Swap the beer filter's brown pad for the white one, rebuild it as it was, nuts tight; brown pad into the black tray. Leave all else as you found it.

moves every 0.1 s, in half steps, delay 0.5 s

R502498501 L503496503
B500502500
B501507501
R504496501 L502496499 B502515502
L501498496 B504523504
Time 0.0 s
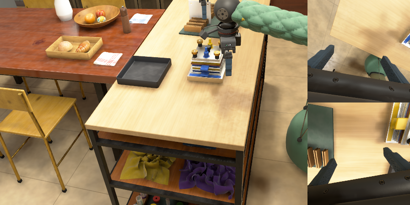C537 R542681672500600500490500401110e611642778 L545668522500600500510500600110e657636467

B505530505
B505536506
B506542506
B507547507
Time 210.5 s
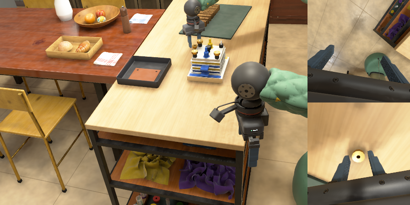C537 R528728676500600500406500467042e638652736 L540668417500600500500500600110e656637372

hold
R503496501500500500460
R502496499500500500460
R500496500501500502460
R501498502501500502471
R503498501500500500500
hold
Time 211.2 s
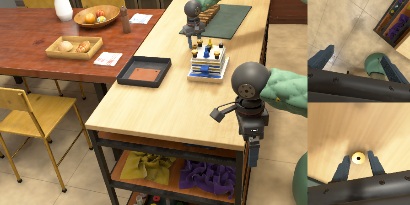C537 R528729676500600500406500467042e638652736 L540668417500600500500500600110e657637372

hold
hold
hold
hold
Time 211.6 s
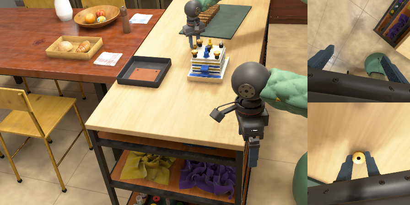C537 R528728676500600500406500467029e638652736 L540668417500600500500500600110e657637372

R503492501
R502484499500498500500
R505466491500486500500
R512450482500472500500
R523436462500452500500e492478491
R531430441500436500500e488474488
R539428423500428500500e485472485
R545434416500424500500e480476483
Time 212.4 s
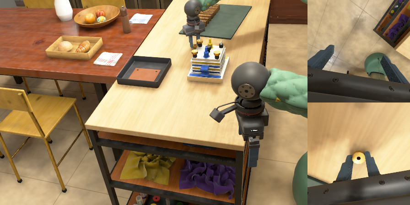C537 R528727676500600500406500465029e639651736 L540668417500600500500500600110e657637372

R546440413500422500500e477474482
R545442411499422498500e474472479
R547446411499422498500e470472476
R550448407499422498500e467474475
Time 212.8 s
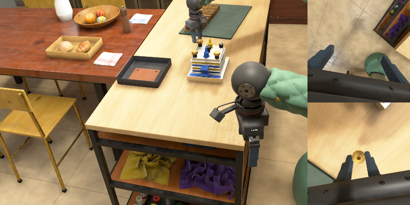C537 R533714666500600500426500433029e639647735 L540668417500600500500500600110e657637372

R549454410500426500500e464474472
R546460413500430500500e460474467
R538470427500440500500e464480472
R531480441499452498500e468486477
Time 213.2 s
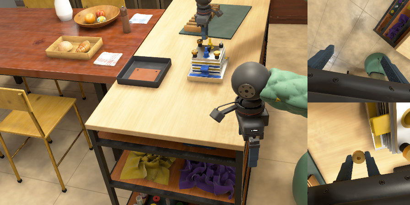C537 R542701648500600500475500403029e636641732 L540668417500600500500500600110e656637372

R521492463497468499500e475496482
R514502481497482499500e482502488
R508502494500492500500e488500492
R504500498
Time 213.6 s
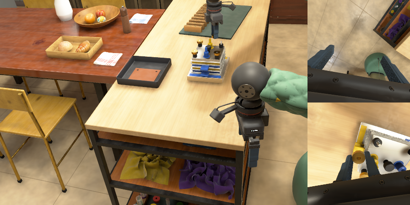C537 R552692629500600501527501404029e630635727 L540668417500600500500500600110e656637372

hold
hold
hold
hold
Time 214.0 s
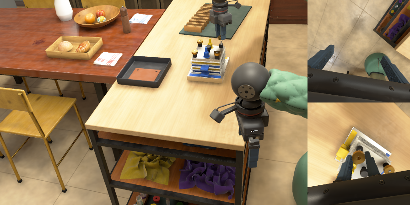C537 R556691621500600500547500411029e628635725 L540668417500600500500500600110e656637372

R502498506
hold
hold
hold
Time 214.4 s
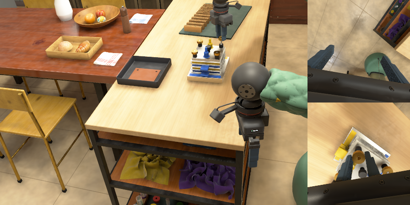C537 R556692621500600501548500412029e627634725 L540668417500600500500500600110e656637372

R501500502
R502504504
R502508504
R502508504
R501508502498508501500
R501510502500524500500
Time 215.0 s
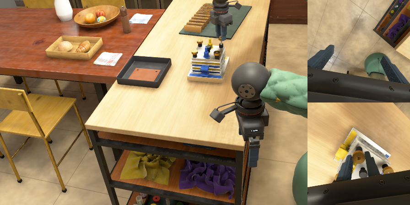C537 R556692621500600501548500412029e628635725 L540668417500600500500500600110e656637372

R502508504500548500500e492494492
R502504504500572500500e496484491
R502504504501588502500
R502504504501594502500
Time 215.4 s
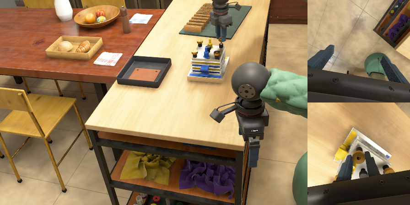C537 R556693621500600500547500412029e628636726 L540668417500600500500500600110e656637372

R502500504500574500500e494488492
R502500504500538500500
hold
hold
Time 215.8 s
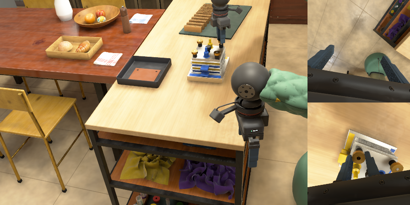C537 R556696621500600500509500400029e628634725 L540668417500600500500500600110e656637372

hold
R501498502500500500500
hold
hold
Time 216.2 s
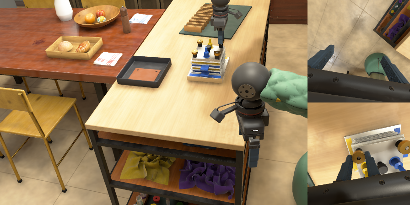C537 R556696621500600500466500406029e628632725 L540668417500600500500500600110e656637372

hold
R502498504500498500511
R502500504
hold
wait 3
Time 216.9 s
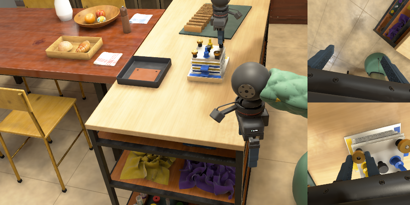C537 R556696621500600500466500406032e628632725 L540668417500600500500500600110e656637372

R503498503500498500500
R507500510500494500500
R500502515500492500500
R486502519498490501500
R477500523500490500500
R481500532501492502500
R491500541501492502500
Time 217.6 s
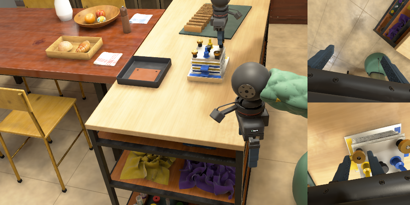C537 R556696622500600500467500405040e629632725 L540668417500600500500500600110e656637372

R510500544502490499500
R525498533502488499500e515506511
R533496516502488499500
R538496501502488499500
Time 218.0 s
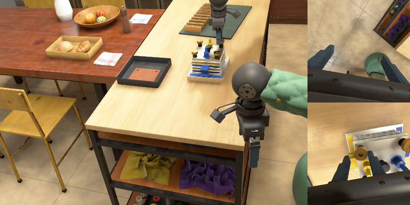C537 R552697624500600499474500403042e629635726 L540668416500600500500500600110e657637372

R536496493500490500500
R531496487500490500500
R525498476499490498500
R513498469499490498500
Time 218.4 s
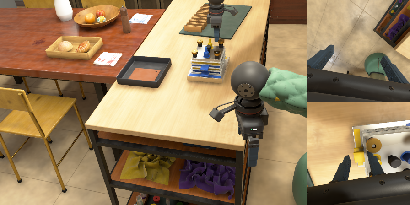C537 R554697632499600500480500402039e635637731 L540668418500600500500500600110e656637372

R497498462498490501500e466484476
R483498466498490501500e464480472
R468498477498490501500e463488474
R456498488499492503500
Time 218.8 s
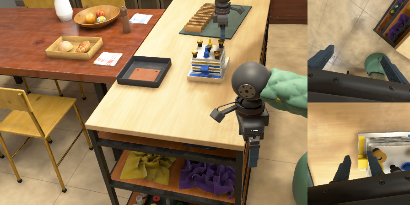C537 R561697631500600501487501401038e637638731 L540668417500600500500500600110e656637372

R453498503499494503500
R462496512499492503500
R472496521501492502500
R481496532501492502500
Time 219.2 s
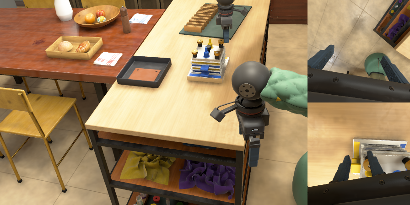C537 R561697624501600500496500400041e631635727 L540668417500600500500500600110e656637372

R492496543501490502500
R509496542503490501500e516508513
R523496529502490499500e515504511
R534496518502488499500e513506510
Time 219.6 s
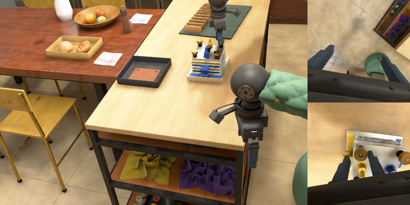C537 R552697623501600499502499400042e627635725 L540668417500600500500500600110e656637372

R537496506500488500500e510508509
R534496498500490500500e507506506
R533498490499488498500e499500498
R526498478499488498500e487496490
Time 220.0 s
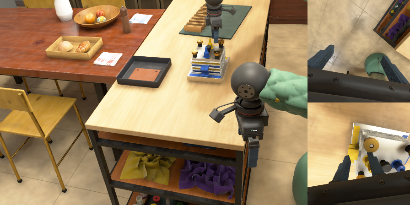C537 R550697630499600500507500400040e631637728 L540668417500600500500500600110e657637372

R516498465499490498500
R501498462500490500500
R483498466498490501500
R467498473498492501500
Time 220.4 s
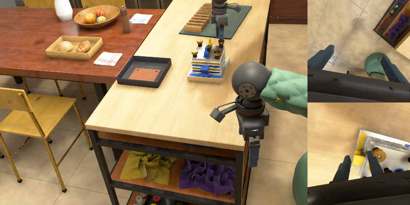C537 R557697632499600500515500401039e636639732 L540668417500600500500500600110e656637372

R456498484499492503500
R459498496499492503500
R465498509499492503500e479496485
R469496520501492502500
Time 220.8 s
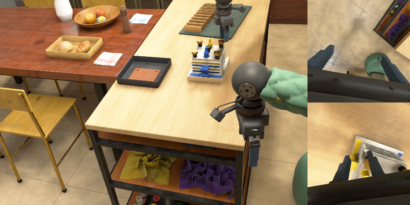C537 R561697626500600501523501403040e632637728 L540668417500600500500500600110e656637372

R477496534501492502500
R491496541501490502500
R508496540502490499500
R527496534502490499500
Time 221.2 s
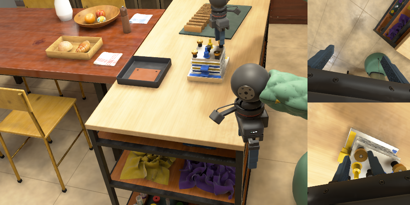C537 R552697622501600500530499405042e626636725 L540668416500600500500500600110e656637372

R547496530502488499500
R555496516500488500500e527510517
R549498483500490500500e504496500
R531500454500490500500e474486481
